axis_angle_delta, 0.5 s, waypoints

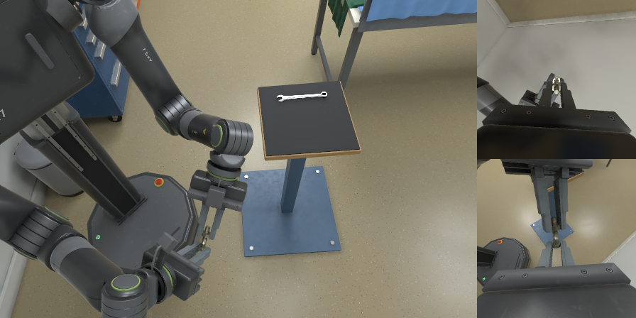R 548 31 157, -7 70 -71, 97 20 11, 16. L 537 67 186, 21 -69 -69, 86 47 -19, 16. Camera 751 -19 824, -38 35 -86, 74 67 -5

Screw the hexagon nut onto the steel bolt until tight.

right position: 0.0 0.0 0.0; gripper: 0.0
left position: 0.0 0.0 0.0; rotation: 0.21 -0.69 -0.69 42.8; gripper: 0.0
